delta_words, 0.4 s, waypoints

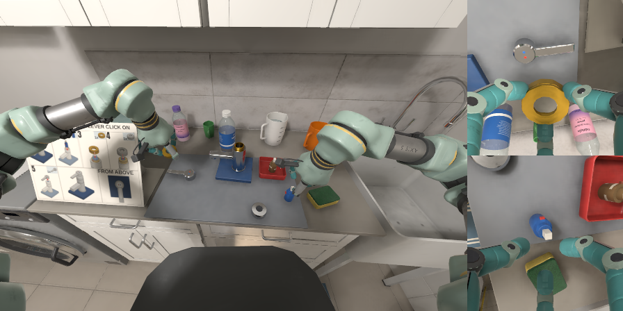R 207 397 305, -1 96 28, 59 -22 78, 35, tips 0 -26 147, 22 13 146, -22 13 146. L -221 349 406, 0 94 33, -96 9 -27, 40, tips 0 28 145, 24 -14 146, -25 -14 146. Base. Head -1 42. Camera 530, 0 67 74, 100 0 0

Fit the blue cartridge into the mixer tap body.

R left 1 down 43 away 19 tipnear 16 cw 1 open 1t500500500i501500500m499500500 L right 0 tipaway 0 close 15t500470484i466521478m535524474 B500500500
